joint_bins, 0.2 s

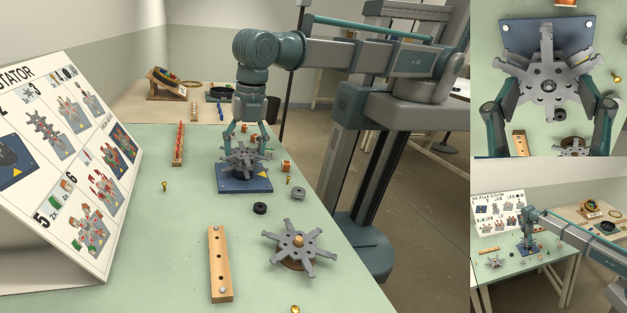R joints 67 92 130 151 0 -92 -66, 344 -679 930, 0 0 -100, 0 100 0, 68. Torso joints 636. Camera 885 -799 1204, -87 16 -47, 14 99 7

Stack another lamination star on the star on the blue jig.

128 127 128 128 128 129 128 157 128
